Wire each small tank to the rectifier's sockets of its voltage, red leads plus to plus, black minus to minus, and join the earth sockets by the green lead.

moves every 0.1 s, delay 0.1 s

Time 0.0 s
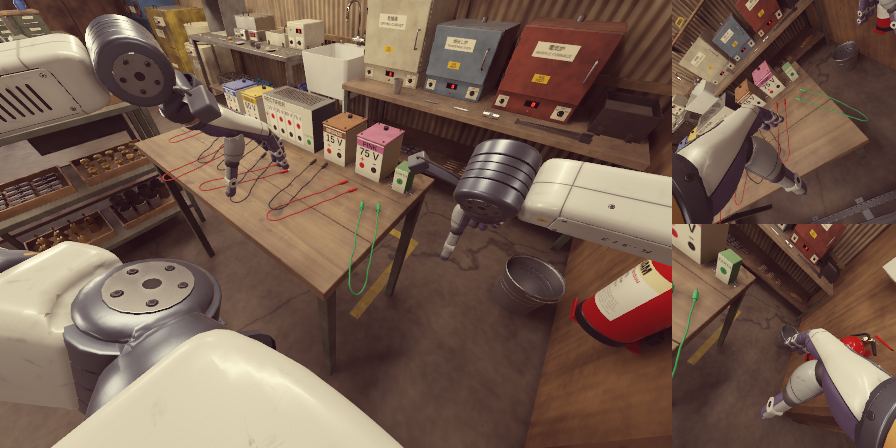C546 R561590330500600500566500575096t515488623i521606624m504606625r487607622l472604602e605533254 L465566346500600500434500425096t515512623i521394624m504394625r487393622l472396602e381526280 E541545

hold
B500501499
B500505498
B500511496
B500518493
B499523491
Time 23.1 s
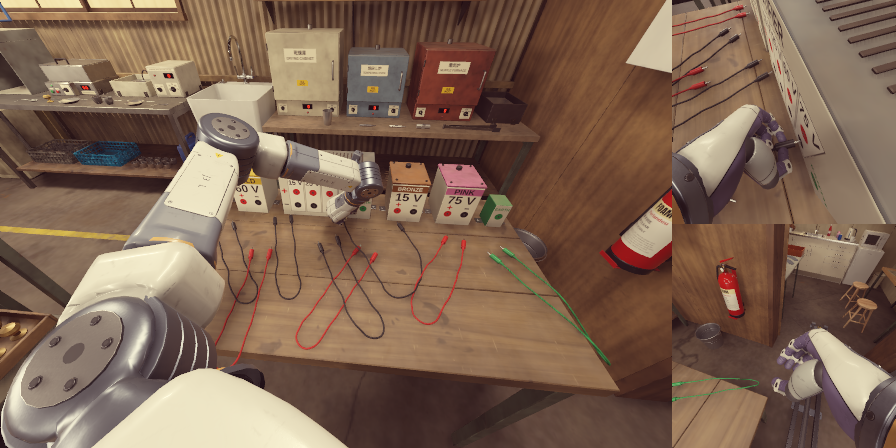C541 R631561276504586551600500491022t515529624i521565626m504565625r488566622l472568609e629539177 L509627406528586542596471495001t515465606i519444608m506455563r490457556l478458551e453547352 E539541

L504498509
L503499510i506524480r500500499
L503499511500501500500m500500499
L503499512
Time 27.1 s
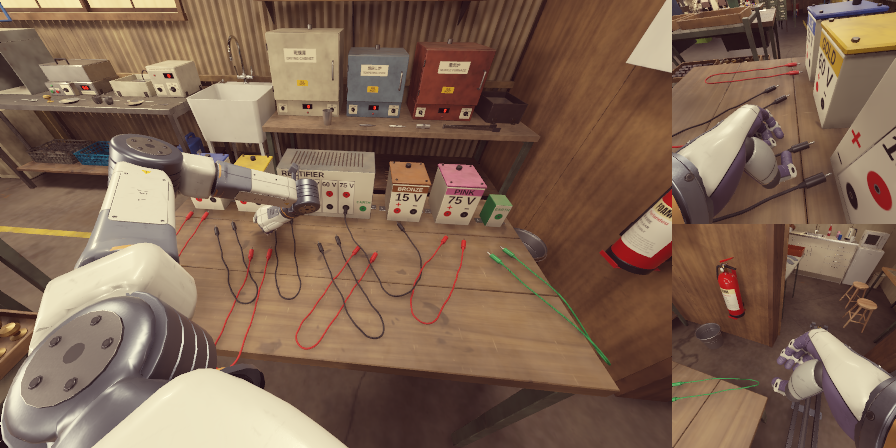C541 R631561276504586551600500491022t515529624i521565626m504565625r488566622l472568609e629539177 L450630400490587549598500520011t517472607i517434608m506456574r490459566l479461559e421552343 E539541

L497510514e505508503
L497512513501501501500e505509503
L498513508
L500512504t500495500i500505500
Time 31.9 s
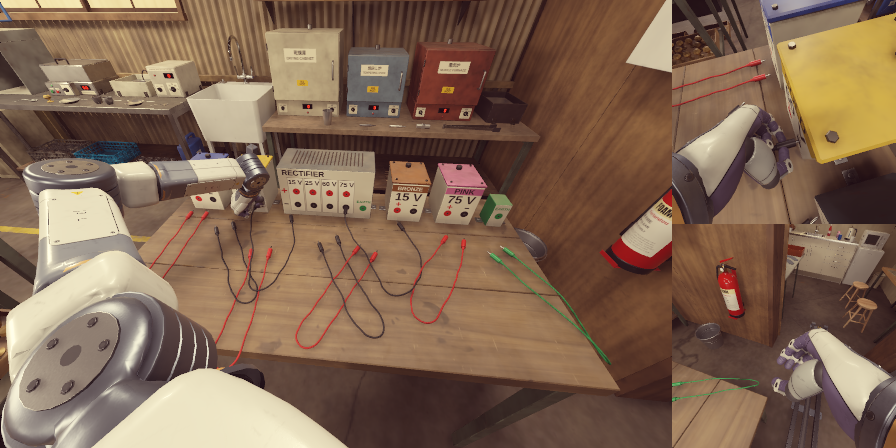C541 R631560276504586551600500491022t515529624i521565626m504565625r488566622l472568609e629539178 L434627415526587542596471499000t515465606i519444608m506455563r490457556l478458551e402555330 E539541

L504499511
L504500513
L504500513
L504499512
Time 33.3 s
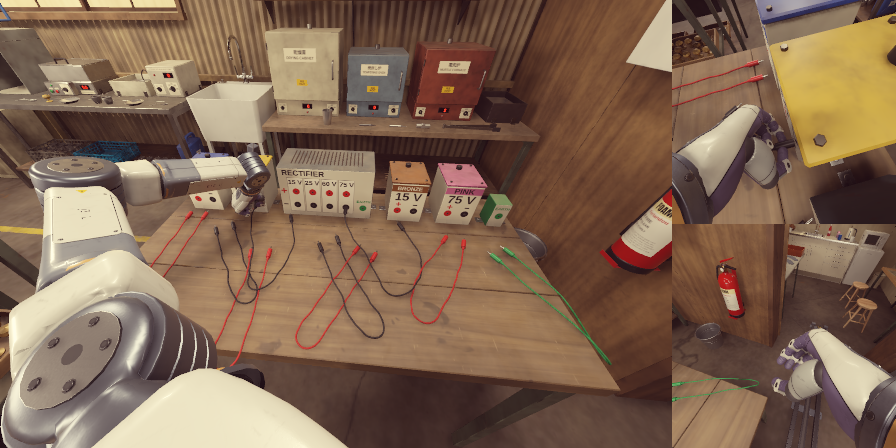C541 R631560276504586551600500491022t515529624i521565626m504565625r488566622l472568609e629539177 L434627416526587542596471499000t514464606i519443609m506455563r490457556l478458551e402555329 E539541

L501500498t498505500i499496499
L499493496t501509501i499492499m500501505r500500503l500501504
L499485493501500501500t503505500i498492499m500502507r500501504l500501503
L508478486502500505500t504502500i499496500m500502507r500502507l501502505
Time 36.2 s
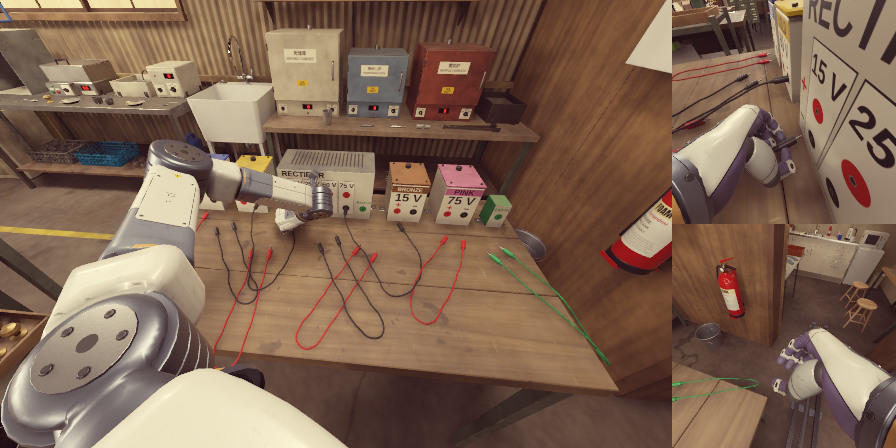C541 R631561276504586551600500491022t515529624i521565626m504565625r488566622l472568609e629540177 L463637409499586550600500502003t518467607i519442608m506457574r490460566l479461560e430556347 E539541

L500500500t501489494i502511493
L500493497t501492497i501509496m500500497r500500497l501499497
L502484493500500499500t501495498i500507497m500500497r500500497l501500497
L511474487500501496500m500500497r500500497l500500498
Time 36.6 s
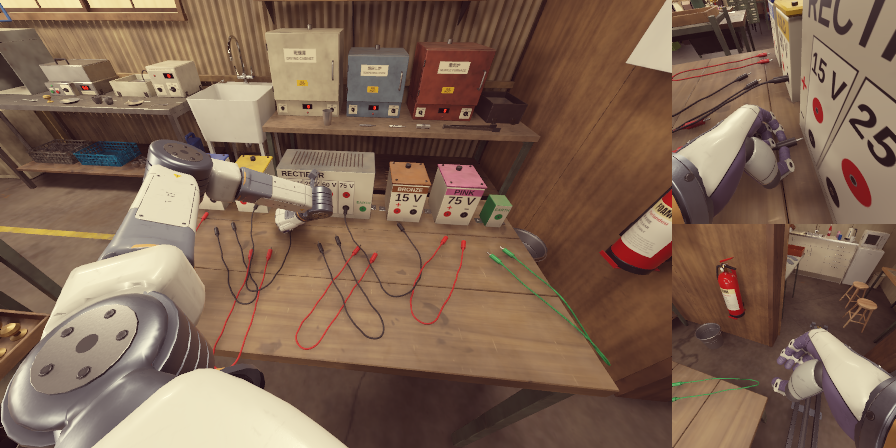C541 R631561276504586551600500491022t515529624i521565626m504565625r488566622l472568609e629540177 L463636408499586550600500502001t517465605i519443607m506456570r490460563l479461556e429555346 E539541

L522471483499502493500t501495498m500500497r500500497l500500498
L537477483499503489500m500500497r500500497l500500498
L547488486499504487500t501493497i502508495m500500497l500499498e508493503
L552499489499504486500t500494497i501507496m500500497r500499497l500499498e518497507
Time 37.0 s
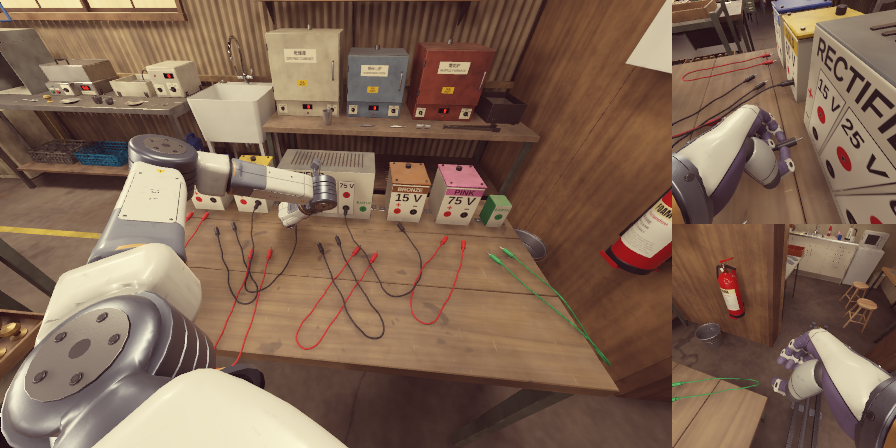C541 R631561276504586551600500491022t515529624i521565626m504565625r488566622l472568609e629540177 L474627402510586549599489499001t518465605i519443608m507456566r490460559l479461554e428552346 E539541

L549504492499504487500t501495498m500500497e519499507
L539505495499503489500t501495498m500499498l500499499
L527504497500502492500r499499499l500499499
L513502498
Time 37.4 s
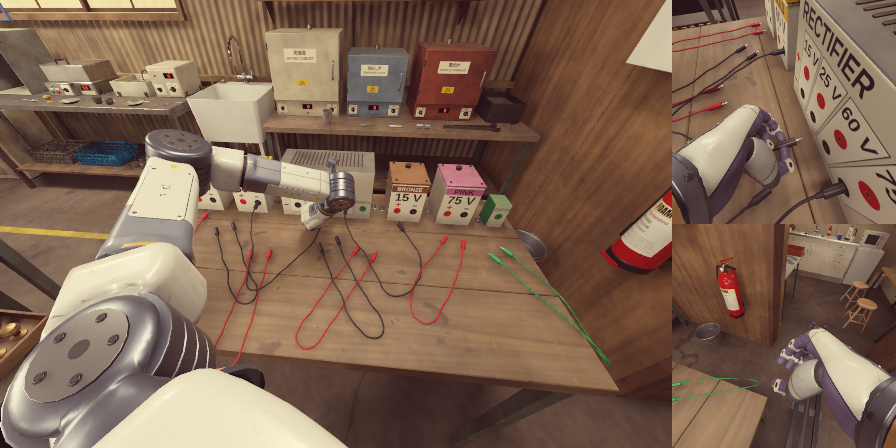C541 R631561276504586551600500491022t515529624i521565626m504565625r488566622l472568609e629539177 L492627399527584548596473495001t518465605i518443608m507456563r490459557l478459552e434552348 E539541

Lr499498499l500499499
Li501507497
hold
hold
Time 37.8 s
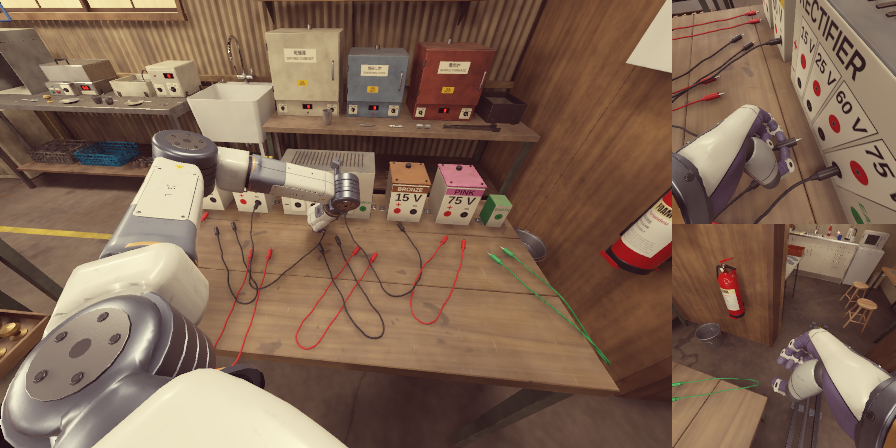C541 R631561276504586551600500491022t515529624i521565626m504565625r488566622l472568609e629539177 L494628399528583548595471494001t518465605i518443608m507455563r490457556l478458551e434552348 E539541

L501499508500503500500
L502499515501506500500
L502499517501505500500
L501500515
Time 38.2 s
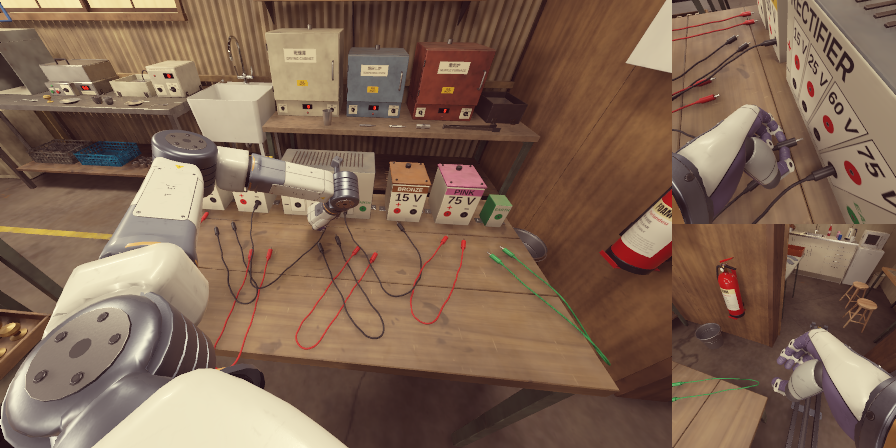C541 R631561276504586551600500491022t515529624i521565626m504565625r488566622l472568609e629539177 L495627402531583547595471489001t518465605i518443608m507455563r490457556l478458551e435552348 E539541

L501500512
L501500509
L501500506
L500500504
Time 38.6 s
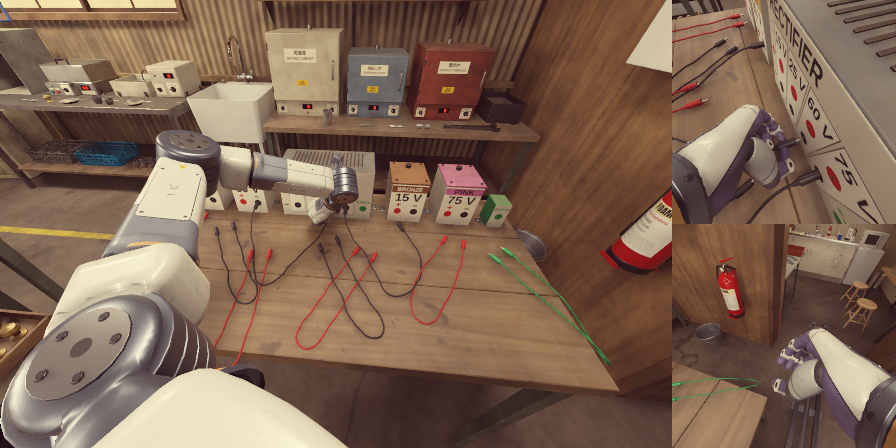C541 R631561276504586551600500491022t515529624i521565626m504565625r488566622l472568609e629539177 L495628406531583547595471489001t518465605i518443608m507455563r490457556l478458551e436553349 E539541

L500500503
L501500503t501493497i502509495
Lt501492497i502510494
Lt502490496i503511493
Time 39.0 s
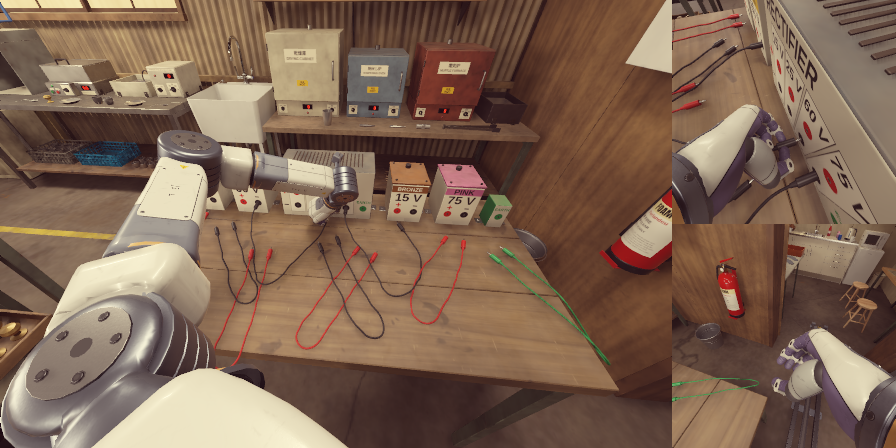C541 R631561276504586551600500491022t515529624i521565626m504565625r488566622l472568609e629540177 L496628407531583547595471489001t517465605i518443608m507455563r490457556l478458551e437553349 E539541

Lt502489495i503513492
Lt502488494i501514491
Lt502486493i499516490
Li503516490
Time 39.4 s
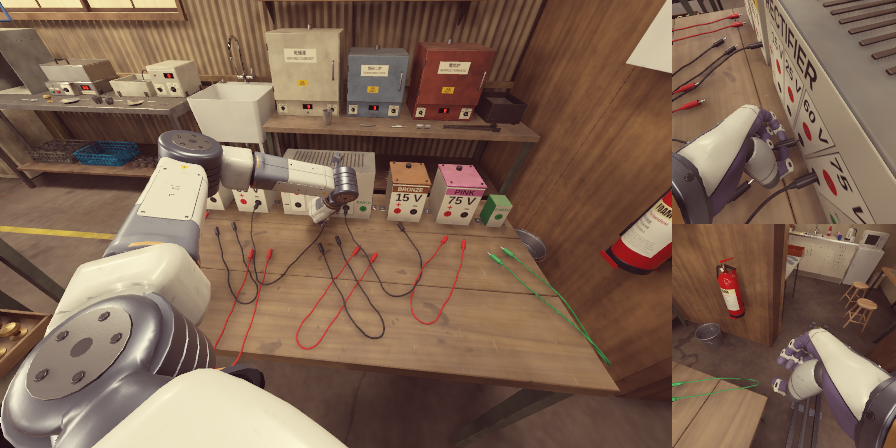C541 R631561276504586551600500491022t515529624i521565626m504565625r488566622l472568609e629539177 L496628407531583547595471489000t516464605i519443608m507455563r490457556l478458551e437553349 E539541

Lt503483491i503518488
L502499503t505477486i505524482
L503499506499501500500t505477484i506524481
L503498509t505476484i506525481
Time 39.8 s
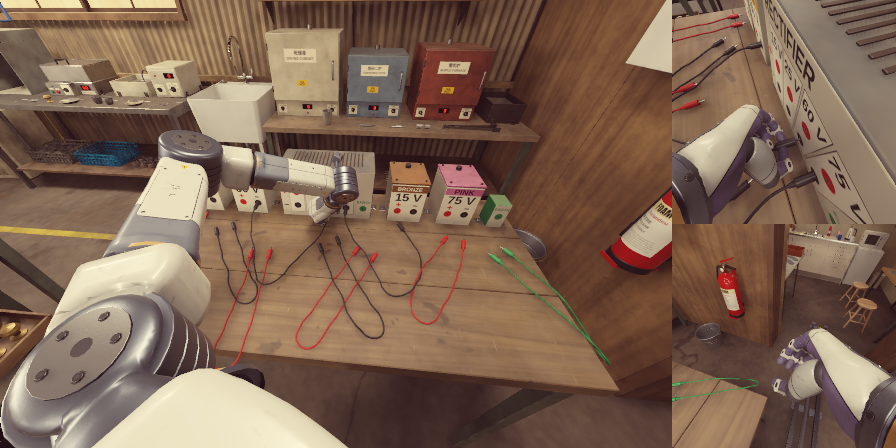C541 R631561276504586551600500491022t515529624i521565626m504565625r488566622l472568609e629540177 L496628408531583547595471489000t516464605i518443608m507455563r490457556l478458551e437553349 E539541

L504498511
L504499511500500500500
L504499512
L504499513
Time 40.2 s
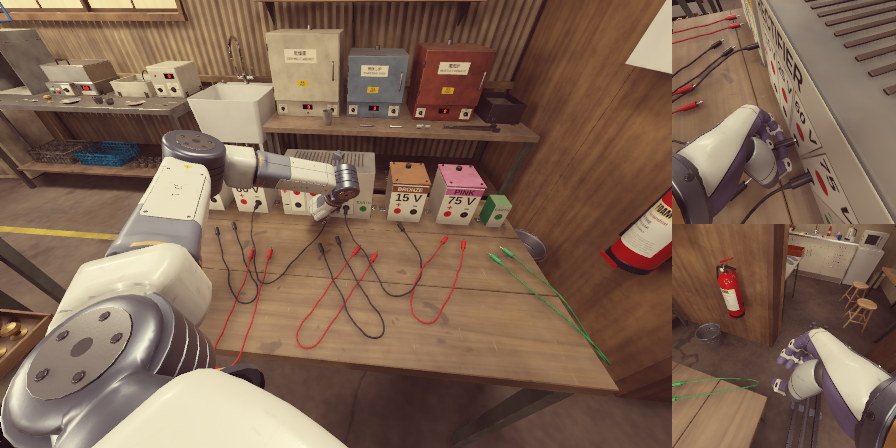C541 R631561276504586551600500491022t515529624i521565626m504565625r488566622l472568609e629540178 L496627410531584546595471489000t515463605i518442609m507455563r490457556l478458551e439553350 E539541

L504500513
L504499512
L504499512
L504499512
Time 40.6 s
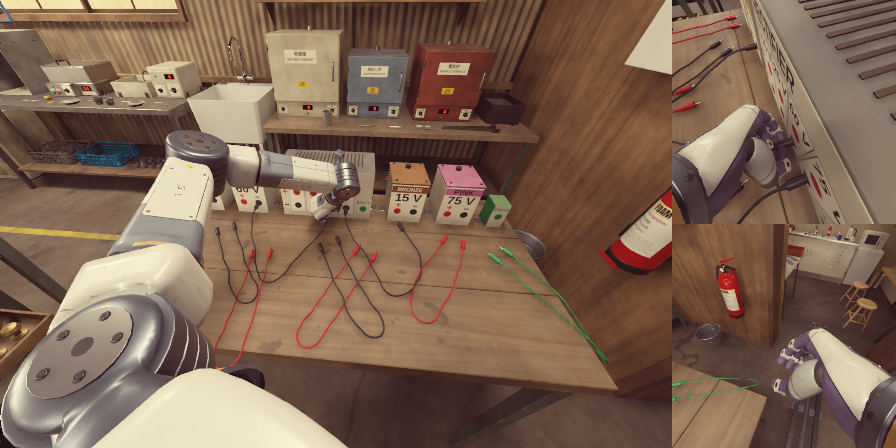C541 R631561276504586551600500491022t515529624i521565626m504565625r488566622l472568609e629540178 L496628412531584546595471489000t514463605i518442609m507455563r490457556l478458551e440553351 E539541

hold
hold
L502499504
L500500498t506483489i505521486
L500500497t502494497i502508496
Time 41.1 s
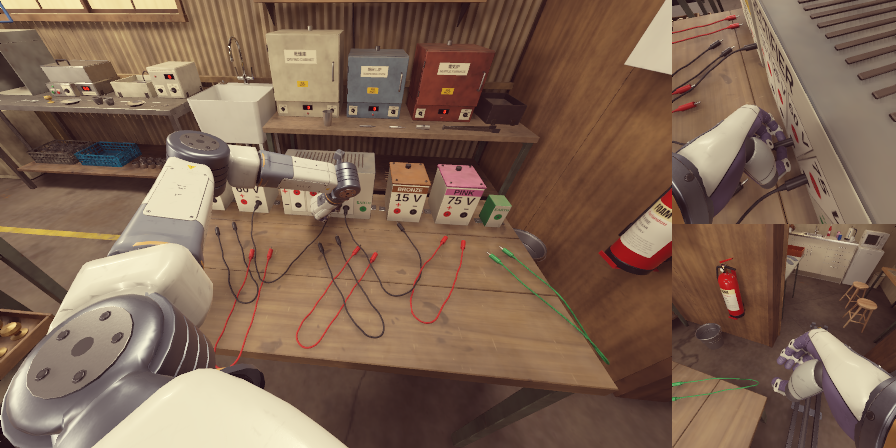C541 R631561276504586551600500491022t515529624i521565626m504565625r488566622l472568609e629540178 L496627411531583546595471489000t514463605i518442609m507455563r490457556l478458551e438553350 E539541

L500500497t499501499i500499500
Lt498503501i499497500
L500499498t498505501i499495500
L498495494499498501500t500509502i499492499m500501505r500502504l500502503
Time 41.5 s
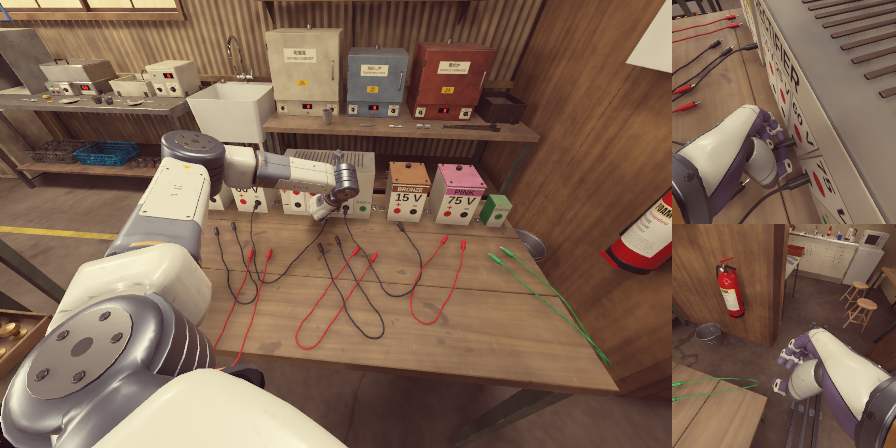C541 R631561276504586551600500491022t515529624i521565626m504565625r488566622l472568609e629539177 L496627410531583546595471489003t514466605i518439609m507455563r490457556l478458551e437553349 E539541

L496490489499496503500t502505501i499494499m500502507r500501504l500501503
L495488478500492505500t503502500i500498499m500501507r500502507l501502506
L495490468500489508500m500500506l501500504
L496496456499487509500t502500500r500500504l500500503e509494502
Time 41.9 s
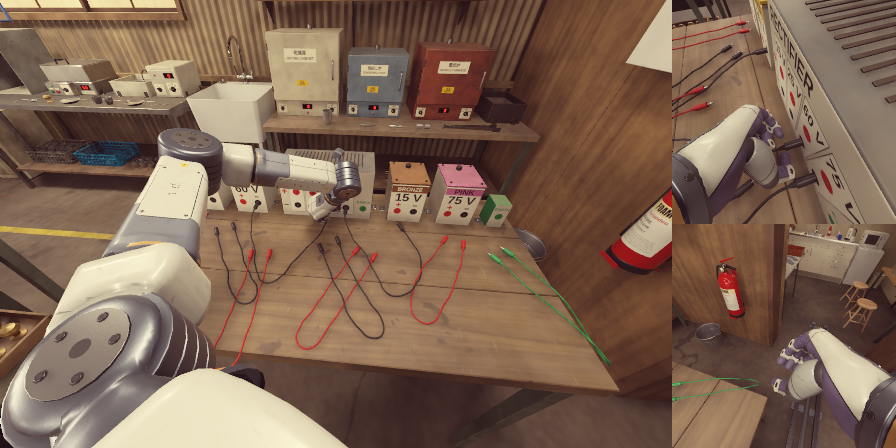C541 R631561276504586551600500491022t515529624i521565626m504565625r488566622l472568609e629539177 L494624404524585548597475496011t516472606i517433608m507457570r490459562l478460556e438551349 E539541

L496502449499486510500m500499503r500500502l500500502
L497507445499486510500r500500502
L497510446499487510500
L498512453499487509500r500500501l501500501e522506504
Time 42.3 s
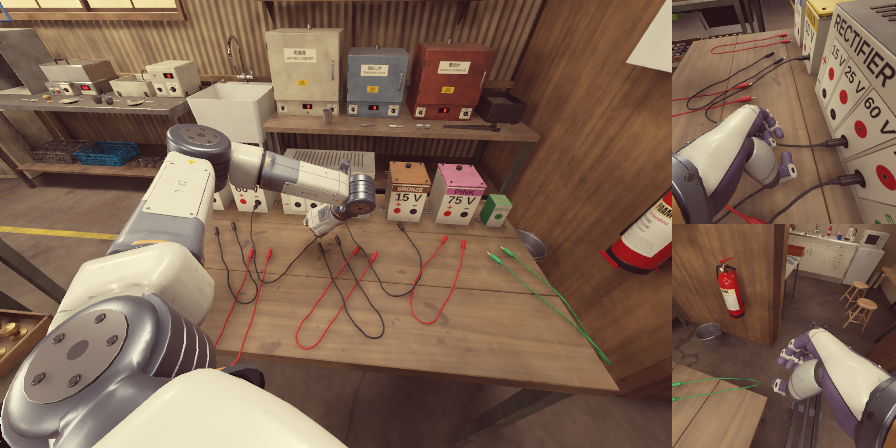C541 R631561276504586551600500491022t515529624i521565626m504565625r488566622l472568609e629539177 L492624384504587549598488514012t517472607i517434608m507456574r490459565l478460558e443551351 E539541

Re500498500 L499514462499487509500e528502503
L500512476499489508500l501501501e526502504
L501510488499492505500e519503501
L500508495500496503500
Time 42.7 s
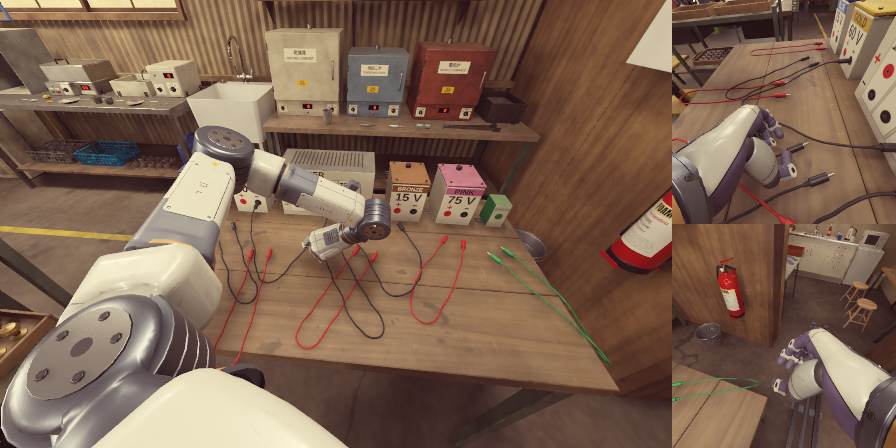C541 R631562276504586550600500491022t515529624i521565626m504565625r488566622l472568609e629540177 L491630371487587548596499529012t517472607i517434608m507456574r490459566l479461559e452554352 E539541

L500503499500498501500
hold
hold
hold
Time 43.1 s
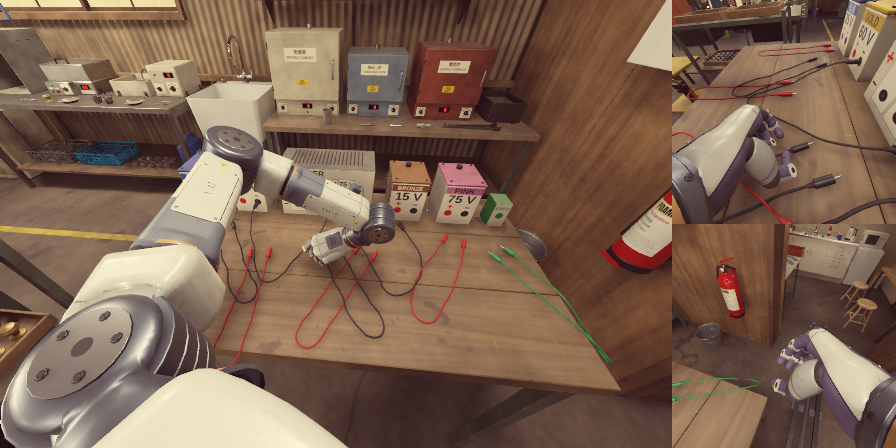C541 R631560276504586551600500491022t515529624i521565626m504565625r488566622l472568609e629539177 L491629370484586548595500532012t517472607i517434608m507456574r490459566l479461559e453552352 E539541

hold
L498503505
L496506510
L495510513
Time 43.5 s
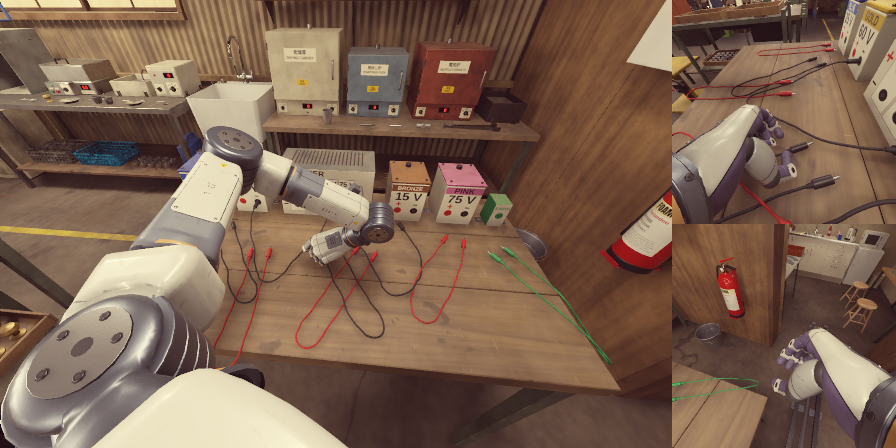C541 R631560276504586551600500491022t515529624i521565626m504565625r488566622l472568609e629539177 L490631372484587548595500532012t517472607i517434608m507456574r490459566l479461559e453553352 E539541

L496513512
L498514508
L499512504t500495500i500505500
L500509501
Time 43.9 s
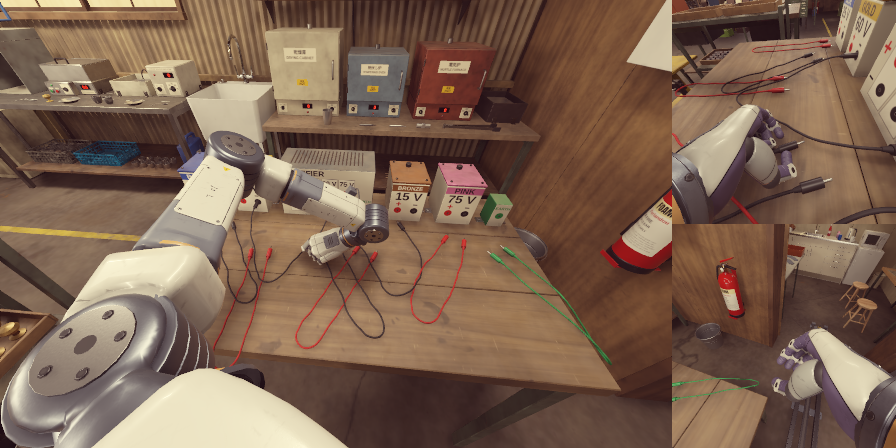C541 R631560276504586551600500491022t515529624i521565626m504565625r488566622l472568609e629539177 L489636375484587547595500532010t517471607i517435608m507456574r490459566l479461559e453555352 E539541

Li501505500
Li501505500
L500502500i501505500
Lt500498500i501505500
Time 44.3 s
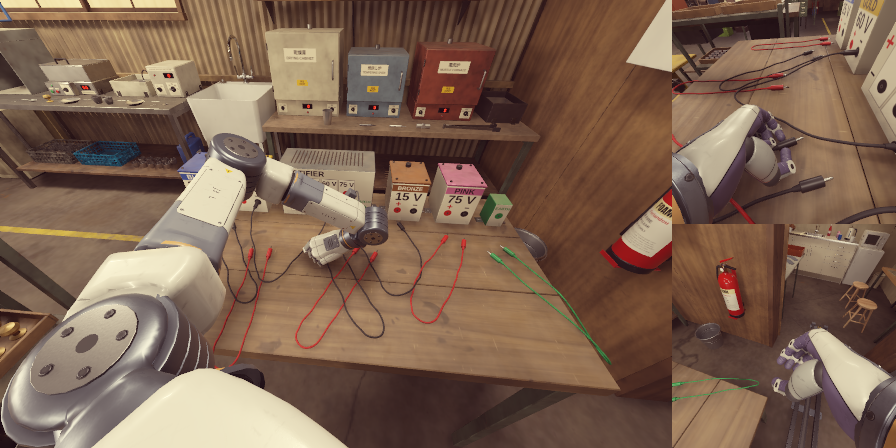C541 R631560276504586551600500491022t515529624i521565626m504565625r488566622l472568609e629539177 L489637375484586548595500532003t518467606i519441608m507456574r490459566l479461559e454556352 E539541

Lt500499499i500503499
Lt500492496i501509495m500500498r500500498l500500498
L500501500t501486493i502514492m500500497r500500497
L501499496t501485492i503515491m500500497l501500497
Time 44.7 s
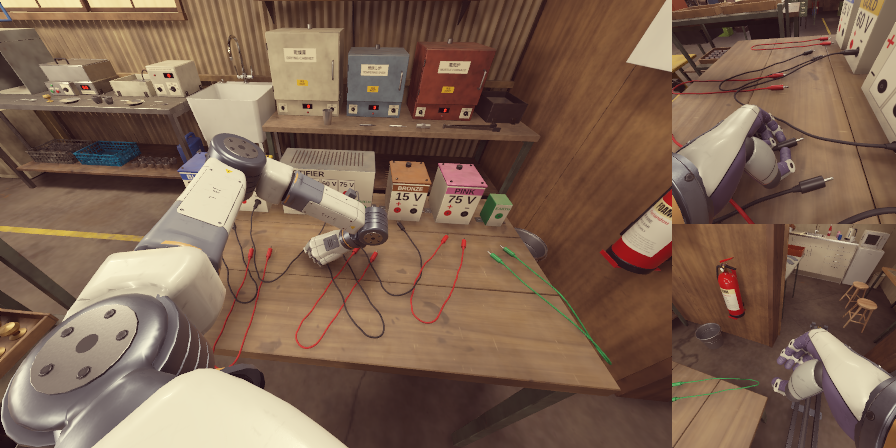C541 R631560276504586551600500491022t515529624i521565626m504565625r488566622l472568609e629539177 L489637375484586548595500532001t518466606i519444607m507456572r490460564l479461558e454556352 E539541

L502496493m500500497r500500497
L503489492t501487493i501513492m500500497r500500497l501499497
L503480493501501499500t501492496i501509495m500500497
L503467492500502499500t501494497i500507496m500500497r500500497l500500498
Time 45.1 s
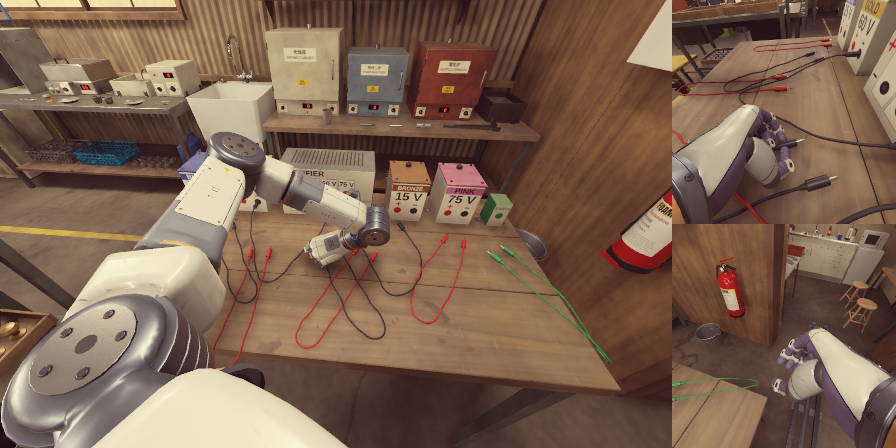C541 R631560276504586551600500491022t515529624i521565626m504565625r488566622l472568609e629539177 L490633373485586548595500531001t517466606i520444608m507456568r490460561l479460555e453554352 E539541

L501457492500503498500m500500497l500500498e490474498
L494456500500505496500m500500497r500499497l500500498e479466495
L484464513501508494500t501492496i502508495m500500497l500499498e465473492
L473482530501511491500t500493497i501507496r500499498
